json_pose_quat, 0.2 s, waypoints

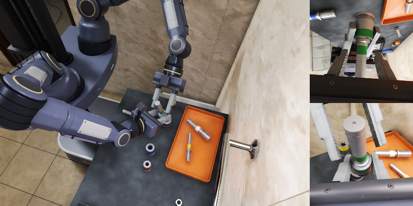R 489 -142 111, 48 77 -43, 87 -47 15, 35. L 478 -142 158, -6 -79 -61, 95 -22 20, 49. Camera 587 -566 844, -17 53 -83, 95 31 0
{"right": {"position": [0.489, -0.142, 0.111], "rotation": [0.219, -0.703, -0.468, -0.489], "gripper": 0.035}, "left": {"position": [0.478, -0.142, 0.158], "rotation": [0.340, 0.728, 0.523, -0.285], "gripper": 0.049}}

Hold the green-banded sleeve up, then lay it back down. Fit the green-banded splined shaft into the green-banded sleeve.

{"right": {"position": [0.488, -0.144, 0.110], "rotation": [0.219, -0.702, -0.468, -0.490], "gripper": 0.000}, "left": {"position": [0.479, -0.132, 0.164]}}
